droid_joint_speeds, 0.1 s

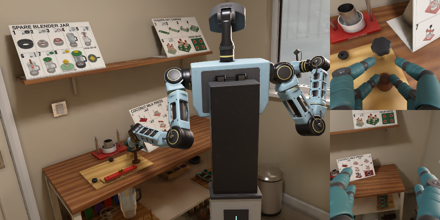R joints -13 22 66 143 -73 88 -111, 339 -317 1341, 76 62 -20, 62 -78 -9, 112, tips 19 -66 131, 19 66 131, -19 66 131, -19 -66 131. L joints -40 -8 51 121 -131 48 -124, 249 509 958, 66 27 -71, 38 -93 0, 33, tips 19 25 131, 19 -24 131, -19 -16 132, -19 15 132. Torso joints 883. Base. Camera -1113 171 1588, 95 10 -29, 8 -99 -8

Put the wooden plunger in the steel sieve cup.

[0.00, 0.00, 0.01, 0.00, 0.00, 0.00, 0.00, 0.00, 0.000, 0.000, 0.000, 0.000, 0.000, 0.000, 0.000, 0.000, 0.000, 0.000, 0.000, 0.000, -0.10, 0.14, 0.22, 0.34, 0.08, 0.34, 0.29, 0.70, 0.000, 0.000, 0.000, 0.000, 0.000, 0.000, 0.000, 0.000, 0.000, 0.000, 0.000, 0.000, 0.000, 0.000, 0.000, 0.00]
